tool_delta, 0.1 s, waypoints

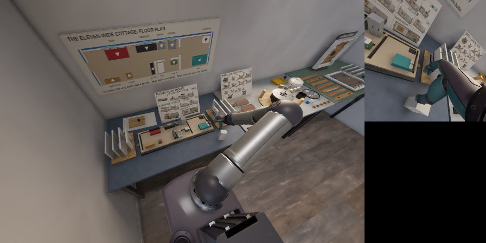R 295 803 603, 0 100 0, -12 0 99, 67, tips 15 5 124, 23 88 125, 7 88 125, -10 40 66, -21 39 59. Base. Camera 944, 0 78 62, 100 0 0

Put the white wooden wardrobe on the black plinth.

R465461494500501511501t500500500i501501500m500501500r500501499l500500500 B501500500
